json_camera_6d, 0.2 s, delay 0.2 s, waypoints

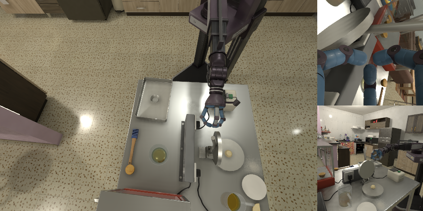R 244 98 703, -11 99 -8, -91 -14 -38, 10, tips 0 -13 133, 11 6 133, -11 6 132. Camera 922, -7 -44 -89
{"arm": {"position": [0.244, 0.098, 0.703], "rotation": [0.387, -0.032, -0.921, -0.915, -0.138, -0.380], "gripper": 0.010, "thumb": [0.000, -0.013, 0.133], "index": [0.011, 0.006, 0.133], "middle": [-0.011, 0.006, 0.132]}}

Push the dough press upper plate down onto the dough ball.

{"arm": {"position": [0.182, 0.114, 0.666], "rotation": [0.442, -0.217, -0.870, -0.897, -0.111, -0.428], "gripper": 0.010, "thumb": [0.000, -0.013, 0.133], "index": [0.012, 0.007, 0.133], "middle": [-0.012, 0.006, 0.132]}}
